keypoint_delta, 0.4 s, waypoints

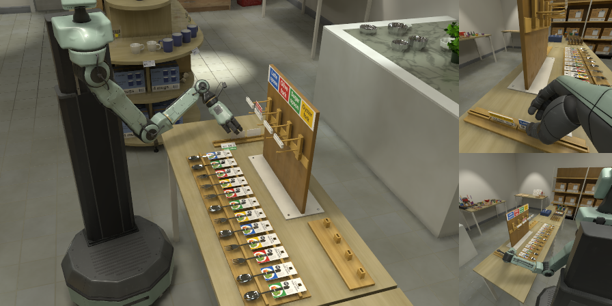R 61 1120 1907, 54 82 17, 29 0 -96, 15, tips 19 39 149, 30 73 150, 8 73 150, -13 48 80. Base. Camera 1201, 1 55 83, 100 -2 0

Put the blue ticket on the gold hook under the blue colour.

R497523498501498501501499501t500500500r500500500 B500500500
